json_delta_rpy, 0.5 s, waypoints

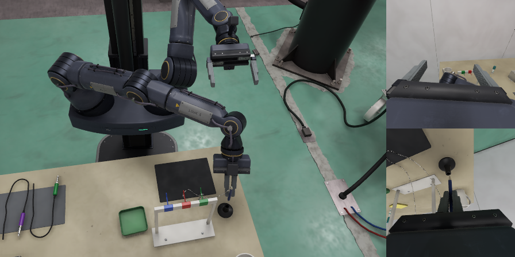R 527 341 117, 61 0 -80, 11 99 8, 8. L 327 333 412, 100 0 -9, -1 -100 -8, 110. Camera 954 116 1054, -58 11 -80, 8 99 8

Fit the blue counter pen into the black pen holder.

{"right": {"position": {"x": 4.8, "y": 3.9, "z": -2.5}, "rotation": {"roll": -5.2, "pitch": -4.0, "yaw": 5.4}, "grip": 0.00}, "left": {"position": {"x": 0.1, "y": 0.1, "z": 0.0}, "rotation": {"roll": 0.1, "pitch": -0.1, "yaw": 0.0}}}
